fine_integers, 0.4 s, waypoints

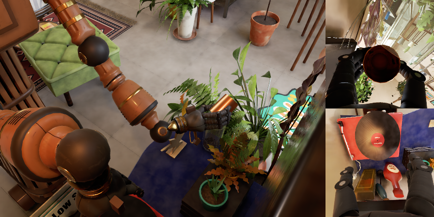R 681 -99 379, 0 0 -100, 0 100 0, 126, tips 0 -75 145, 23 74 147, 0 74 147, -23 74 147. L 679 429 212, 52 85 5, -77 49 -42, 55, tips 0 39 145, 23 -23 147, 0 -34 146, -23 -32 146. Camera 899 -189 956, -40 51 -76, 79 62 0
68125,-9923,37884,-10,-31406,-1,12610,0,-7529,14510,2303,7362,14675,0,7362,14675,-2303,7362,14675,67911,42859,21247,-10266,11512,4761,5537,0,3928,14477,2303,-2343,14650,0,-3380,14624,-2303,-3228,14633

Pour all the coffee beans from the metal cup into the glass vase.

68115,-9925,37897,-10,-31412,-2,12610,0,-7528,14510,2303,7360,14675,0,7360,14675,-2303,7360,14675,67907,43375,21513,-11182,11803,4292,4075,0,2971,14300,2303,-1869,14499,0,-2823,14545,-2303,-2675,14540
